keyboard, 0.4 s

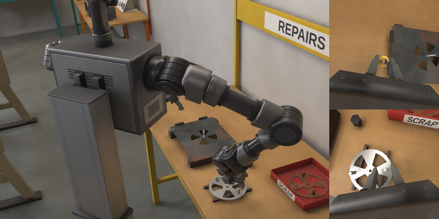R 215 1029 1206, 31 89 33, 73 0 -68, 36. L 6 961 1790, 50 86 10, 20 0 -98, 29. Base. Camera 1095, -4 48 88, 100 9 0

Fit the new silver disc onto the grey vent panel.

R> d1 f3 L> x29
